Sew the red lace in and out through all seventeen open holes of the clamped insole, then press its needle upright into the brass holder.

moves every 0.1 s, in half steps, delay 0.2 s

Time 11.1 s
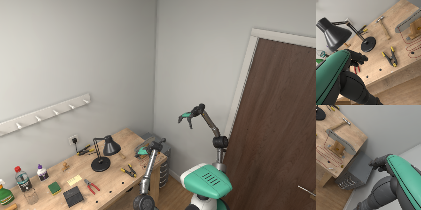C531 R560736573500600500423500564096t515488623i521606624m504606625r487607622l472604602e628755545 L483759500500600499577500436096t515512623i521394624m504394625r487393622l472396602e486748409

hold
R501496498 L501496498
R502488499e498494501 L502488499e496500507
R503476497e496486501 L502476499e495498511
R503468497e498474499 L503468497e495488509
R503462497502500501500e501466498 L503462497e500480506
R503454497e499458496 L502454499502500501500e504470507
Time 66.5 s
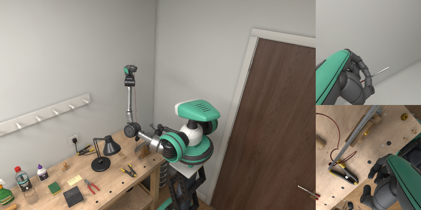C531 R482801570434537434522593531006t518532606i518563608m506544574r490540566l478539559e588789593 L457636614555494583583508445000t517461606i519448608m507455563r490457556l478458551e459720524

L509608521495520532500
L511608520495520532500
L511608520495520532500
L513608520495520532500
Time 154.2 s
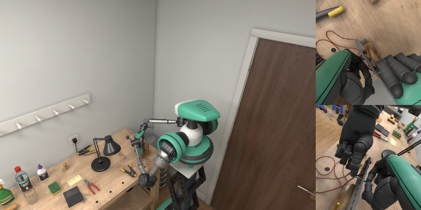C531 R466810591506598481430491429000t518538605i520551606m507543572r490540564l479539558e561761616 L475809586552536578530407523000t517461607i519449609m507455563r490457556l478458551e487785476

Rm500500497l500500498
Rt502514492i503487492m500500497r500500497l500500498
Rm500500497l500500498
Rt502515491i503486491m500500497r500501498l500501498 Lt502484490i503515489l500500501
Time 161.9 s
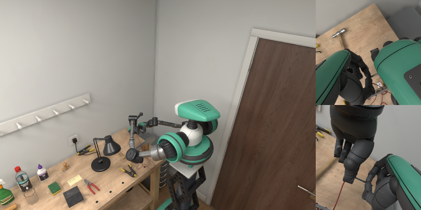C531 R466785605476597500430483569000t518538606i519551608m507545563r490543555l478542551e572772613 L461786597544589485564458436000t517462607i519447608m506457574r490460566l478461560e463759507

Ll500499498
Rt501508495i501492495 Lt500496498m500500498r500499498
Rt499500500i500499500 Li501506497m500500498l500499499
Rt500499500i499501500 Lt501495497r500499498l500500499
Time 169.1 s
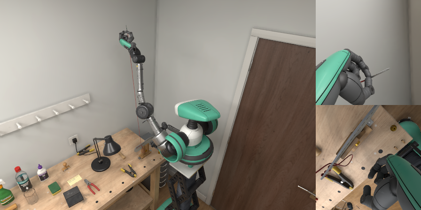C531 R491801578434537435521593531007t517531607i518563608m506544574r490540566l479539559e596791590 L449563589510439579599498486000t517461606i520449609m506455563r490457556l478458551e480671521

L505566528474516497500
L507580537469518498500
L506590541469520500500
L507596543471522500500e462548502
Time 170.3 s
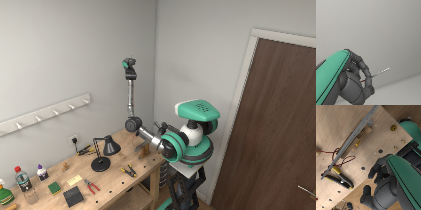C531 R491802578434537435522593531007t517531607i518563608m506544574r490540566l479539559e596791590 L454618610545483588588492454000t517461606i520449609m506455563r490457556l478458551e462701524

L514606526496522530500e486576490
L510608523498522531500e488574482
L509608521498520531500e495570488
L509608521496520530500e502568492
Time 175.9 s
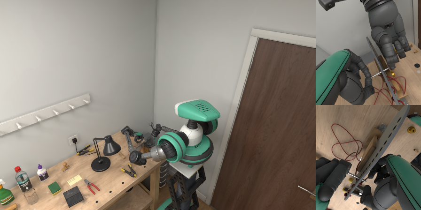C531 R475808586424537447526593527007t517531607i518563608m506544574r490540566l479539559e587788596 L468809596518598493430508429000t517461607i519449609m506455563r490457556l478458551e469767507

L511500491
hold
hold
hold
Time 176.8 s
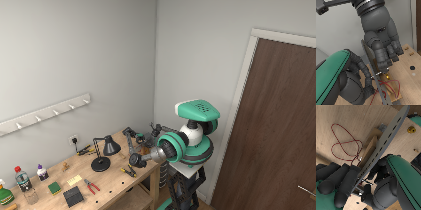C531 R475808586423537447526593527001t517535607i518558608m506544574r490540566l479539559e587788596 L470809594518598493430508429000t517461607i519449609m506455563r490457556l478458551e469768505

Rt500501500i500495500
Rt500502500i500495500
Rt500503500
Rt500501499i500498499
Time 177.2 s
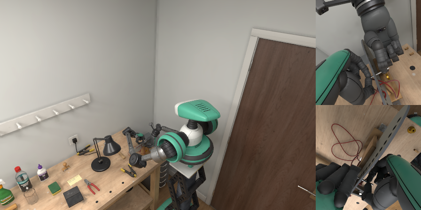C531 R475808586423537447526593527000t517537607i519553609m506543574r490540566l479539559e587788596 L470809594518598493430508429000t517461607i519449609m506455563r490457556l478458551e469768505

Rt501507495i502492494m500500498r500500498l500501498
Rt502513491i503487490m500500497r500500497l501500497
Rt502516490i503485489m500500497r500500497l501501497
Rt502514491m500500497r500500497l501501497
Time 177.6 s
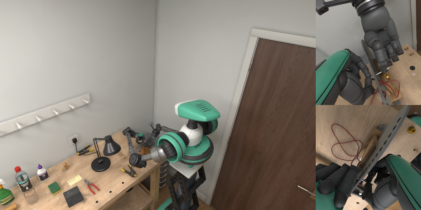C531 R475809586423537447526593527000t517538606i520551607m506544573r490540565l478539558e587788596 L470809594518598493430508429000t517461607i519449609m506455563r490457556l478458551e469768505

Rt503516491m500500497r500500497
Rm500500497r500500497l500500498
Rm500500497r500500497l500500498
hold
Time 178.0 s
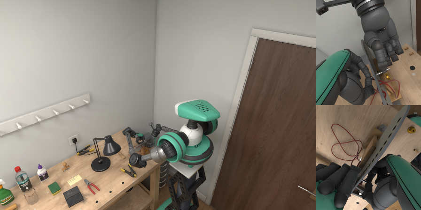C531 R475808586424537447526593527000t517539606i519551607m506544568r490540561l479540554e587788596 L470809594518598493430508429000t517461607i519449609m506455563r490457556l478458551e469768505

Rm500500497r500501497l500501498 Lt503489494i502510492
Lt500498499i500502499
Lt500501500i500499500
Rm500501498r499501499l500501499 Lt500502500i499498500
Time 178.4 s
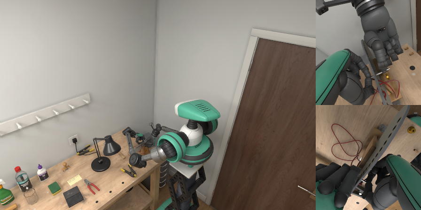C531 R475808586424537447526593527000t517539606i519551607m506544565r490541557l479541552e587788596 L470809594518598493430508429000t517462607i519449609m506455563r490457556l478458551e469768505

Lt500503500i500498500
Lt500503500i499497500
Rr500502499 Lt500507500i499491500m500502503r500502504l501502502
Lt500506501m500501504r500501503l501503504
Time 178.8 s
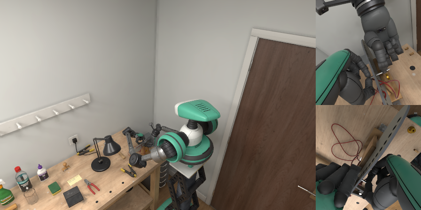C531 R475808586424537447526593527000t517539606i519551607m506545563r490542556l478542551e587788596 L470809594518598493430508429000t517464607i519446609m506455563r490457556l478458551e469768505

Lt500502500i499494499m500501508r500502507l500501504
Lm500501507r500500504l500501503
Lm500500506r500500504
Lm500500502r500500502l500500502
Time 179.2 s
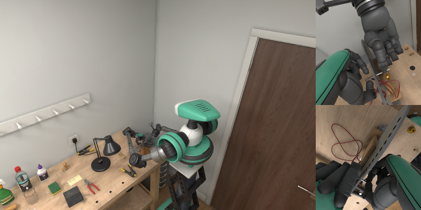C531 R475808586423537447526593527000t517539606i519551607m506545563r490543556l478542551e587788596 L470809594518598493430508429006t517468607i518438608m506457571r490459562l478460555e469768505

L500496500m500500502r500500502l501500502
L498490501
R503500497 L491480504500498500500r500501501l500500502
R508500492 L485470502498494499500r500501501l500500502
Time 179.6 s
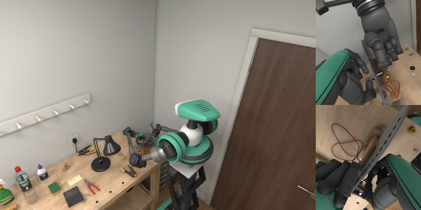C531 R475808586423537447526593527000t517539606i519551607m506545563r490543556l478542551e587788596 L470809594518598493430508429006t517468607i518437608m506457573r490459565l479461557e469768505

R516498486 L478464498496486501500
R526496482504498501500 L473464493491476502500
R530494481508492500500 L470462488489470501500
R529490491515486500500 L467462483489466501500
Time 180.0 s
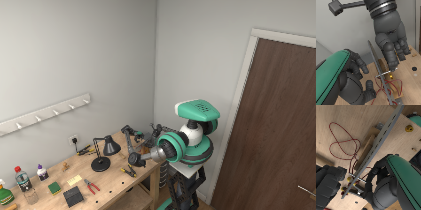C531 R477808584424537447526593527000t517539606i519551607m506545563r490543556l478542551e588789595 L466803594518598492435506424006t517468607i518437608m506457574r490460566l479461559e467767505

R528486503520480501500 L465464482489464503500
R527484514524476502500 L467464483488462505500
R524484517524472504500 L472464482490462506500
R523482521526470505500 L477466477490462506500
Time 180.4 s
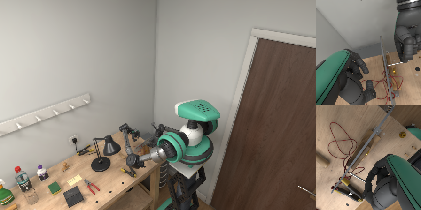C531 R484806583430544443521588543000t517539606i519551608m506545563r490543556l478542551e593788599 L458795591519598489459497409006t517468607i518437608m506457574r490460566l479461559e463764498

R523480521525470507500 L484470469490462506500
R524482519525470509500 L493474463490462506500
R524482517522470510500 L501476457490462506500
R526482517522470510500 L506476454491462504500
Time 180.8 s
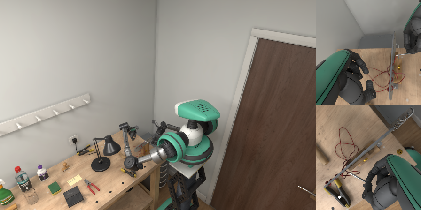C531 R489803587441552438505579561000t517539606i519551608m506545563r490543556l478542551e598784605 L455788585518597487486490402006t517468607i518437608m506457574r490460566l479461559e462762490

R526482519524470511500 L510478455490462499500
R524482519526472511500e530474533 L512482462488464497500
R524482517527472509500 L514484471488464497500
R524482517527474509500 L521492483487464494500
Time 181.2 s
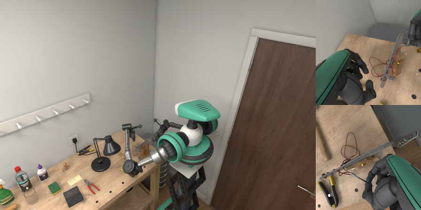C531 R494800590449558436488569572000t517539606i519551608m506545563r490543556l478542551e602781610 L456784576520597486510484402006t517468607i518437608m506457574r490460566l479461559e461761482

R522480518528476510500 L530500496486464492500
R518480517529478506500 L539506510486466492500
R510478517532478505500 L544508522486466492500
R500476515532480503500 L545510525486464492500
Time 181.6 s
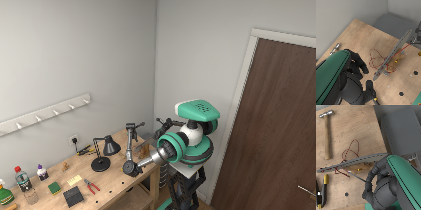C531 R499796594457569441468549581000t517539606i519551608m506545563r490543556l478542551e609775616 L463783574529594483536473411006t517468607i518437608m506457574r490460566l479461559e461761481

R492472514534482503500 L543510524485464494500
R486472513535482501500 L542510522485466496500
R484470512536482497500 L538508519486470496500
R482470512536484497500 L531506515490476497500
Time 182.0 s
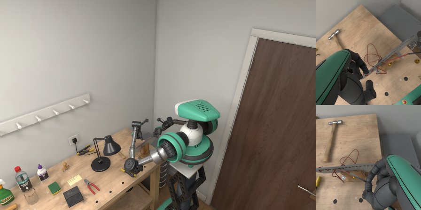C531 R499791598463581454456528585000t517539606i519551608m506545563r490543556l478542551e606772620 L472785579538591482556462426006t517468607i518437608m506457574r490460566l479461559e463764490

R479474507538484498500 L520504510494484498500
R478480498536482495500 L512502503
R478486490536482495500
R476492481536482495500 L500500500500500500500
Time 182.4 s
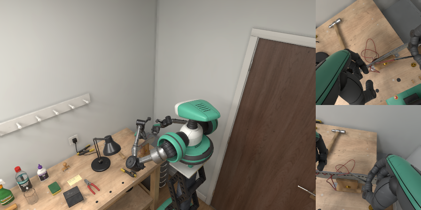C531 R495786600470592473446507584000t517539606i519551608m506545563r490543556l478542551e598769623 L477786581541589483564458436006t517468607i518437608m506457574r490460566l479461559e464765495

R476496475534480497500
R476498473530480498500
R482498476523484498500
R486500482516488500500
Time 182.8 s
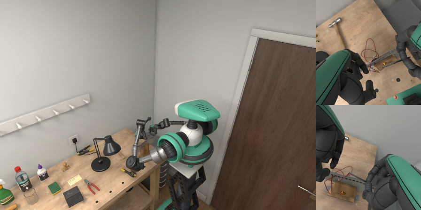C531 R490785596475597493435489575000t517539606i519551608m506545563r490543556l478542551e589768623 L477786581541589483564458436006t517468607i518437608m506457574r490460566l479461559e464766495

R492500490510492501500
hold
R500500500500498500500
R500500500
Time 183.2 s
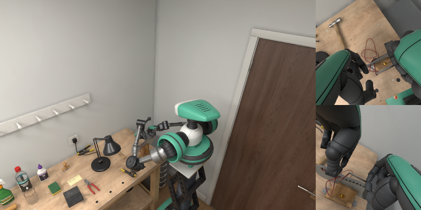C531 R488785594475597500430483570000t517539606i519551608m506545563r490543556l478542551e586768623 L477786581541589483564458436006t517468607i518437608m506457574r490460566l479461559e464766495

Re499494504
hold
hold
L504500501
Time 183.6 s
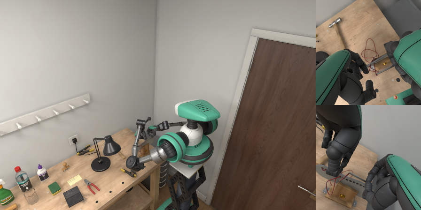C531 R488785594475597499430483569000t517539606i519551608m506545563r490543556l478542551e586767623 L477786581541589483564458436006t517468607i518437608m506457574r490460566l479461559e464765495

L507498506499500502500
L515498514498500501500
L520498520498500501500
L521500520498502501500
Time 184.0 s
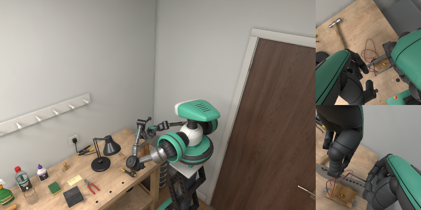C531 R488785594475597499430483569000t517539606i519551608m506545563r490543556l478542551e586767623 L478786582541590482564458436006t517468607i518437608m506457574r490460566l479461559e464766496

L518498517e501494521
L512498509499500502500
L505498503
L502500501
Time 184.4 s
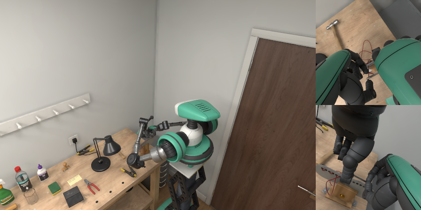C531 R488785594475597499430483569000t517539606i519551608m506545563r490543556l478542551e586767623 L482786586540590481564458436006t517468607i518437608m506457574r490460566l479461559e465765501

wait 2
Lt501495500i501505500
hold
Lt500496500i500505500
Li500505500
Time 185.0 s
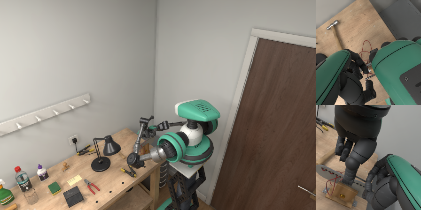C531 R488785594475597499430483569000t517539606i519551608m506545563r490543556l478542551e586767623 L482786586540590481564458436005t517467607i518438608m506457574r490460566l479461559e465765501

Li501505500
Lt500499500i501505500
Lt500498500i500504500
Lt500496500i500501500
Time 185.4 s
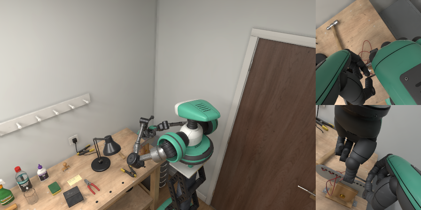C531 R488785594475597499430483569000t517539606i519551608m506545563r490543556l478542551e586767623 L482786586540590481564458436000t517463607i519445608m507457574r490460566l479461559e465765501

Lt500497498i500503498
Lt501492494i502509493m500500498r500500498l500500498
Li502509494m500500497r500500497
Lt501494497i501507496m500500497l501500497
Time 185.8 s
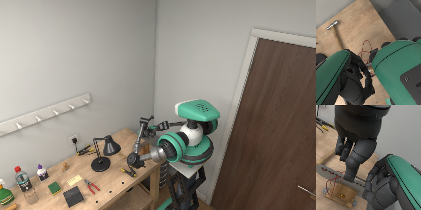C531 R488785594475597499430483569000t517539606i519551608m506545563r490543556l478542551e586767623 L482786586540590481564458436000t517461607i519447608m507457574r490460566l479461559e465765501

Li501508496m500500497r500500497
Lt501493497m500500497l500499498
Lt501494497i502506496r499499498
hold
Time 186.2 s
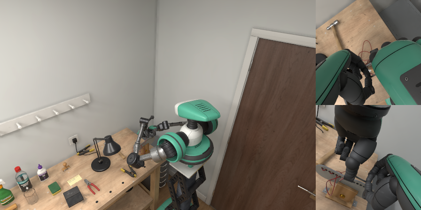C531 R488785594475597499430483569000t517539606i519551608m506545563r490543556l478542551e586767623 L482786586540590481564458436000t518461606i519448608m507457570r490460562l479461556e465765501

Lt500496498i500505497m500499500
hold
Rt504515490i503486490 Lt500495497i499506496
Rt502507496i501493496
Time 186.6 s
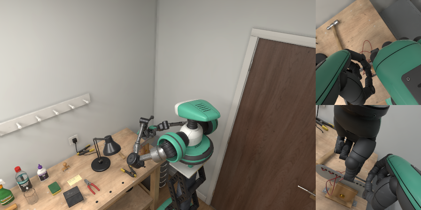C531 R488785594475597499430483569000t517539606i519551608m506545563r490543556l478542551e586767623 L482786586540590481564458436000t518461606i520448608m507456568r490459561l478460555e465765501

Rt500499500i500499500 Lt501493497i501507496
Ri500501500
Rt500498500i500502500 Lt501492496i501508495m500500499
Rt500498500i500503500
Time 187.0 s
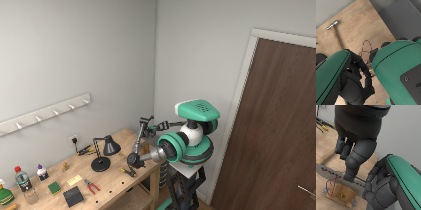C531 R488785594475597499430483569000t517538606i519551608m506545563r490543556l478542551e586767623 L482786586540590481564458436000t517461606i519448608m507456569r490459561l478460555e465765501

Rt500496500i500504500 Lt502491495i502510494m500500499r500499499l501500499
Rt501491501i499509500m500499505r500499502l500500502
Rt501491502m500499506r500498506l500499504 Lt501489494i501511492m500500499r500499499
Rt500497500m500500506r500499504l501497504
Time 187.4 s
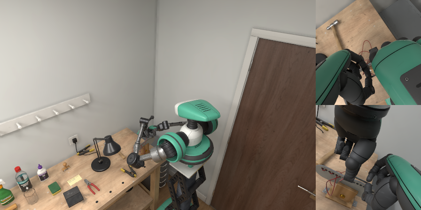C531 R488785594475597499430483569000t517535606i519555608m506545563r490543556l478542551e586767623 L482786586540590481564458436000t517461606i519449608m507456568r490459560l479460555e465765501

Rt499502500m500500506r500497504l501498505 Lt502488493i503512492m500500498r500500499l500500499
Rt500503499m500500505r500498504l500500503
Rl500500503 Lt502487492i503513491r500499498
R505496503m500500502r500500502
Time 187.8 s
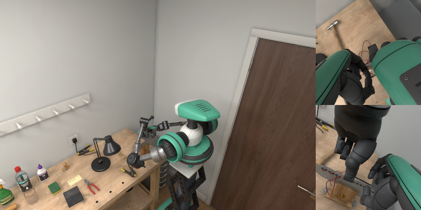C531 R488785594475597499430483569007t517531607i518562608m506544572r490540562l479539557e586767623 L482786586540590481564458436000t517461606i519449608m507456566r490458559l479459554e465765501

R514494510r500500502 Lt502485491i503514490m500500499l500499499
R521490520500498500500r500501501l501500501 L500490500503500497500e492492498
R527488530500494500500r500501501 L500476500506500493500t503484490i504515488m500499499r500500499l500499499e484480491
R523490537501488498500 L502456501509498488500e482478489
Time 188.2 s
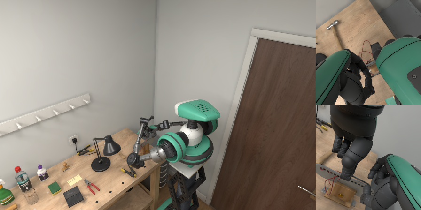C531 R490785595475597499430483569006t518532606i518562608m506543574r490539565l478539559e588767624 L482786586540590481564458436000t517461606i519449608m507456565r490457558l478459553e465765501

R512492539501480498500 L504434499515498481500
R500498539499472496500 L506416500519498476500
R490500539498468491500 L509404498521500475500t503483489i504516487m500500499r500499499l500500499e486480492
R482504537497466489500 L513396499524500473500e480472490
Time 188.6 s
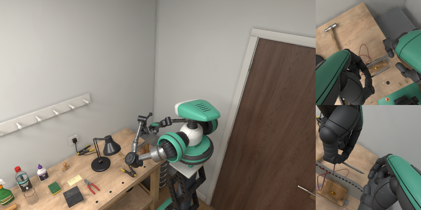C531 R493783603477597497423483561006t518532606i518562608m506543574r490540566l479539559e597763628 L483775586549587489561457433000t517461606i519449608m507455564r490458557l478458552e462761500

R475510532495464488500 L512394501524500473500e485476496
R471512530493464488500 L515396500524502473500
R470512527492464485500 L515394500523502475500
R470514525491464487500 L513394497523500477500
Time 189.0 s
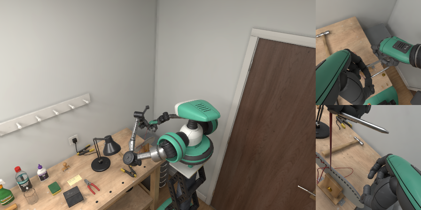C531 R489785610488599488407493537006t518532606i518562608m506543574r490540566l479539559e598756632 L487751587566575504552459425000t517461606i519449608m507455563r490457556l478458551e459756499

R470516525492464490500 L511394497525500478500
R470518521492464492500 L507394496525500478500
R469520514494462492500 L503392497525498478500
R467520506494462498500 L499390496526498480500
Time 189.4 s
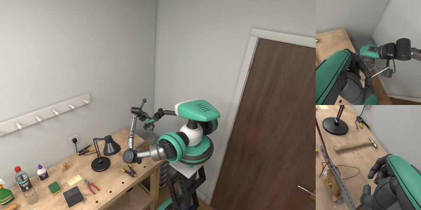C531 R483788615501598481401503512006t518532606i518562608m506543574r490540566l479539559e590754632 L489729587577562516546465418000t517461606i519449608m507455563r490457556l478458551e458754502

R467520499495464503500 L498392493526498480500
R469522494496464507500 L496392491526498480500
R469522492497462510500 L499392489524498480500
R468522489499462512500 L497394487524498480500
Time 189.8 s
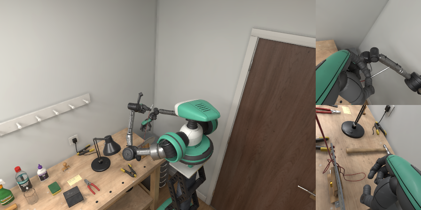C531 R476793615506597478401503485006t518532606i518562608m506543574r490540566l479539559e581755630 L489705586584547528543474413000t517461606i519449608m507455563r490457556l478458551e457749506

R467522491501462513500 L495394486526498480500
R467522491501464513500 L490394485526498480500
R468522489501464511500 L487394486526498482500
R470520490502464509500 L484394483526496482500
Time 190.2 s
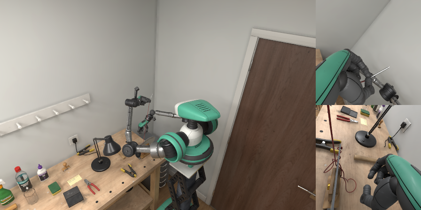C531 R469797613504598479409495459006t518532606i518562608m506543574r490540566l479539559e571756625 L488682584589529536541484410000t517461606i519449608m507455563r490457556l478458551e457744511

R473518493502468507500 L480396480526496482500
R479514494503476505500 L479396478526496482500e501468521
R485510494501482502500 L479396478525496484500e501462521
R491506495501488502500 L480396476525494484500e500460516
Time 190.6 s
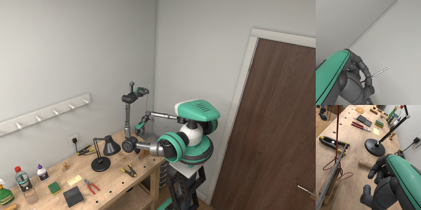C531 R464801612504598480420491441006t518532606i518562608m506543574r490540566l479539559e562755621 L485663581590513541542494409000t517461606i519449608m507455563r490457556l478458551e456738514

L481398472525494484500
R498500499500498500500 L482398468525496484500
L484398467525498486500
R500498500 L485398465525498486500
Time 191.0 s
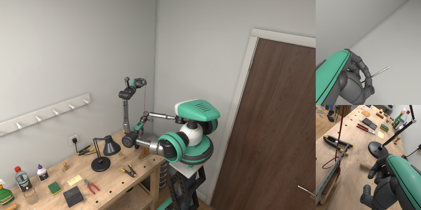C531 R462802611504598481424491435006t518532606i518562608m506543574r490540566l479539559e557754618 L480638575589494545545507411000t517461606i519449608m507455563r490457556l478458551e456727518

L485400463525498484500
L488400461526498482500
L488400459526498482500
L491400456525500484500
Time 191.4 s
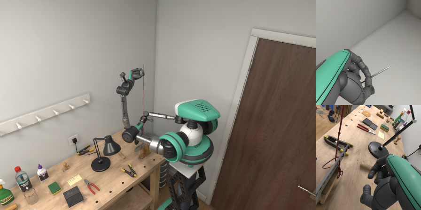C531 R462802611505598481424491435006t518532606i518562608m506543574r490540566l479539559e557753617 L476616567587477543547517414000t517461606i519449608m507455563r490457556l478458551e457717520

L491402456523500483500
L492404454523500483500
L493406450523500483500
L496408447523498483500
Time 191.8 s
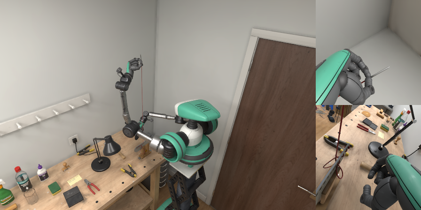C531 R462802611505598481424491435006t518532606i518562608m506543574r490540566l479539559e557753617 L474598559584462539549525417000t517461606i519449608m507455563r490457556l478458551e458709520

L500412446523498483500
L504418445522498487500
L508426446520498489500
L513432445517498490500
